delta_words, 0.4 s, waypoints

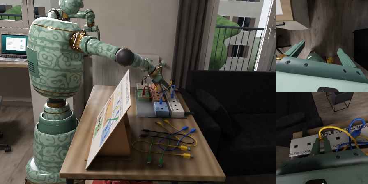R 226 517 1458, 75 67 3, 4 0 -100, 14. L -377 345 2115, 5 97 25, 97 1 -23, 110. Base. Camera 582, 2 36 93, 100 -6 0

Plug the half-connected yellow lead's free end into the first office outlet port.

R down 6 tipleft 1 close 14 L right 1 B500500500
